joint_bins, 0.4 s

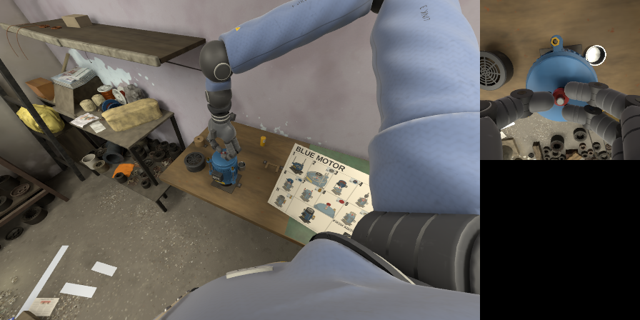R joints 117 34 -116 129 -68 9 -33, 598 -125 202, 3 2 -100, -82 -57 -3, 10, tips 0 -18 158, 15 15 160, -15 13 160. Torso joints 745. Base. Head -20 49. Camera 130 -32 708, 61 -22 -76, -34 -94 0

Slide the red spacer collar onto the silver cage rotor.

125 128 127 128 129 125 128 0 128 128 128 128 128 128 128 128 128 128 128 128 128 128 128
